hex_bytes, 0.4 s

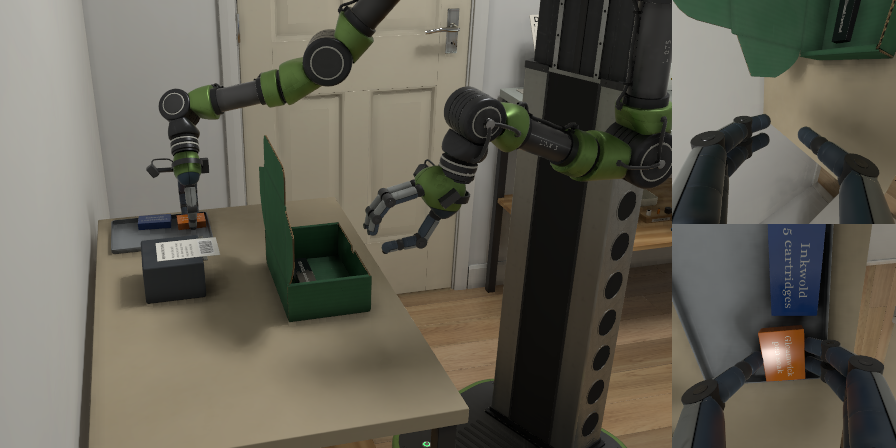R -318 731 1597, 0 100 0, -25 0 97, 42, tips 0 -30 145, 12 29 147, -12 29 147. L 74 551 1136, -79 57 -20, 56 82 14, 30, tips 0 24 145, 12 -23 146, -12 -23 146. Base. Camera 754, 0 42 91, 100 0 0

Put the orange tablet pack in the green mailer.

7A07C170B7FB816800CCA80082F7F28007CC7F38007CC7F3800800800800800800C23800800800800800800800800800800800800
